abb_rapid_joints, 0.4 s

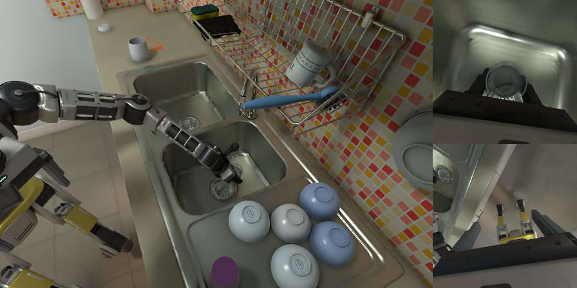R joints 129 12 -90 91 -52 97 -99, 341 12 1151, 0 0 -100, 0 -100 0, 110. L joints 52 46 -71 57 41 -54 71, 573 472 715, 37 37 -85, 71 -71 0, 61. Torso joints 377. Camera 688 -42 1524, -23 60 -76, 94 35 -1
T_ROB_R: MoveAbsJ [128.7,12.5,-90.5,91.2,-52.0,96.5,-99.2], vmax, fine, tool0;
T_ROB_R: g_MoveTo 110.0;
T_ROB_L: MoveAbsJ [52.4,45.7,-70.5,56.9,40.6,-54.0,70.8], vmax, fine, tool0;
T_ROB_L: g_MoveTo 61.1;
Set_torso [376.8];

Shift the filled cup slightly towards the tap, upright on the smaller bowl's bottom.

T_ROB_R: MoveAbsJ [128.7,12.5,-90.4,91.3,-51.9,96.5,-99.1], vmax, fine, tool0;
T_ROB_L: MoveAbsJ [52.9,46.7,-70.2,59.1,40.7,-55.6,71.0], vmax, fine, tool0;
T_ROB_L: g_MoveTo 55.9;
